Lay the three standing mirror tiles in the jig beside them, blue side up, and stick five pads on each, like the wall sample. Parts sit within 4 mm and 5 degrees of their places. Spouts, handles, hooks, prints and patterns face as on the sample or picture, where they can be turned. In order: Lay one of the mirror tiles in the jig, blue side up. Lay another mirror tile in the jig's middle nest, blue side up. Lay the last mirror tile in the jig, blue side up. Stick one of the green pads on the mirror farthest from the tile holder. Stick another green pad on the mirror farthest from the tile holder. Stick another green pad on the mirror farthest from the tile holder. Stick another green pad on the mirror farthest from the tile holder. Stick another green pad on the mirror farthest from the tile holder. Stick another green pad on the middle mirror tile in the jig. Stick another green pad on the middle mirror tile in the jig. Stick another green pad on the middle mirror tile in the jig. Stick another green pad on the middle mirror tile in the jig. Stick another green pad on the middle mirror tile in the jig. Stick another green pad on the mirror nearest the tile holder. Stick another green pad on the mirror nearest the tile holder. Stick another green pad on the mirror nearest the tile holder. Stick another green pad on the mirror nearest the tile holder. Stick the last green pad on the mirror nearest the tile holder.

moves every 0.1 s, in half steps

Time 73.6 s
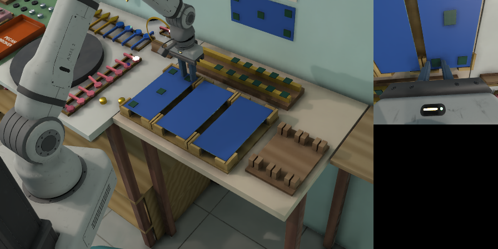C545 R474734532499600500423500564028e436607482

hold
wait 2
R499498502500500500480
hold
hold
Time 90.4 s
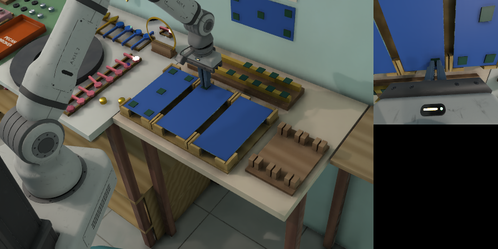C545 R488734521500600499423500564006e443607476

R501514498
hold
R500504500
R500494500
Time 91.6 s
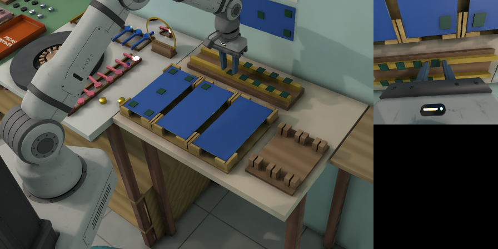C545 R508732534499600499423500564034e452620481

R509520505
R500512500
hold
hold
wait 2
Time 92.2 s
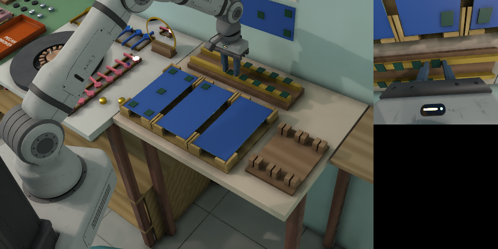C545 R509735534500600499423500564033e453622482

R500500500500500500488
hold
hold
hold
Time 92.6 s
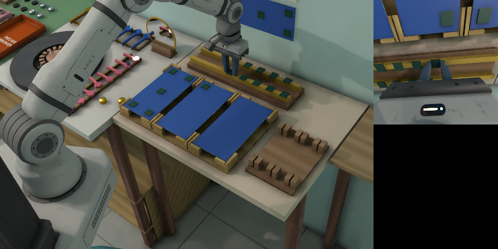C545 R509735534500600499423500564024e453622482

R500500500500500497500
R500498500497500495500
R500498500495500493500
hold
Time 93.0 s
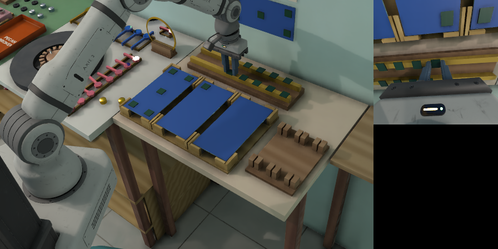C545 R509735534502600497423503564024e452622483

R500500500497500497500
hold
hold
hold
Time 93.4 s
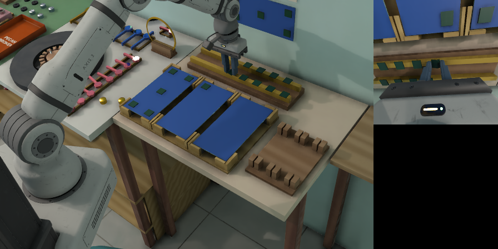C545 R509735534503600496423505564022e452622483

hold
R500488497
R494478492
R473480473
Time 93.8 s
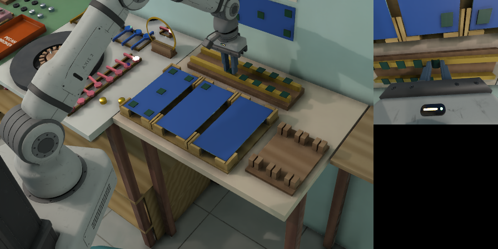C545 R508732534503600496423505563022e451620482

R450488453502500501500
R435494438
R428496430502500501500
R427498426502500501500
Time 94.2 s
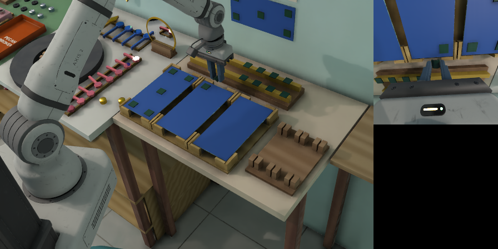C545 R496731521503600497423504563022e445608475

R425500424500500503500
R424500426500500503500
R425500427500500503500
R424500426500500503500
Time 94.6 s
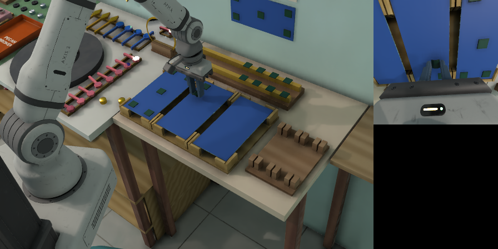C545 R479731505502600498423502564022e437597467

R425500427500500503500
R427500428502500501500
R431502432502500501500
R444512445500500503500
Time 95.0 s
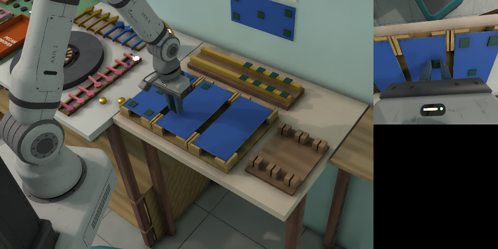C545 R463731490501600500423501564022e430590459

R460520461500500503500
R478524479
R492520491
hold
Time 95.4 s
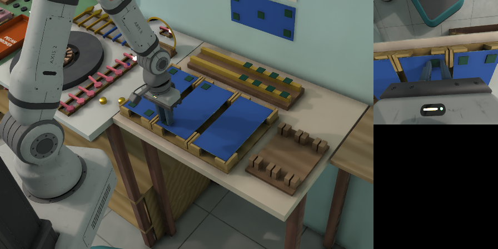C545 R457735484500600500423500564021e430590459

R500506500
hold
hold
hold
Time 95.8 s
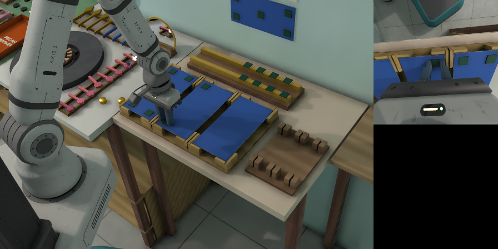C545 R457735484500600500423500564021e430590459

R502508501
R505510504500500500506
hold
hold
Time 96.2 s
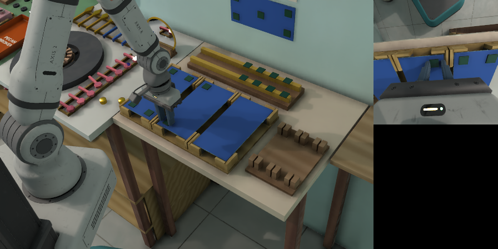C545 R458735484500600499423500564027e431590460

hold
R502508501
R500500500
R500492497
R498492496
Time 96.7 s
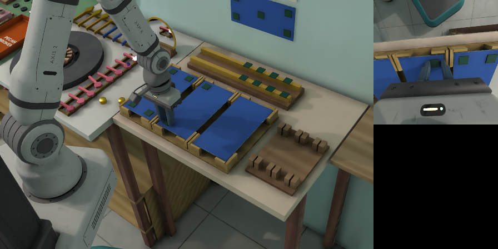C545 R458735484500600499423500564027e430590459

R498494499
hold
hold
hold
R503498500500500500480
